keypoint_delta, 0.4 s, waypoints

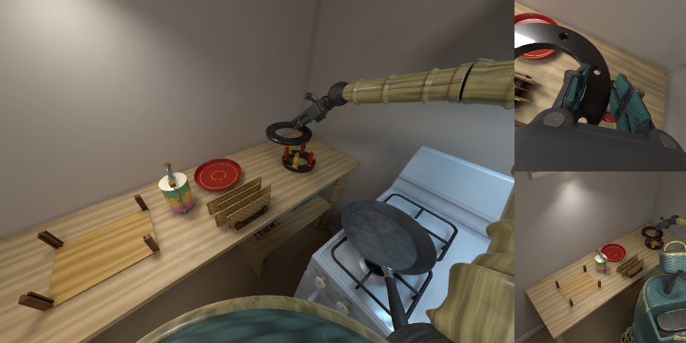R 211 364 812, -46 72 52, 75 -1 66, 45. Base. Head -8 40. Camera 699, 0 64 76, 100 0 0

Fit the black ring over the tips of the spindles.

R497499500508499507493500493 B500500450
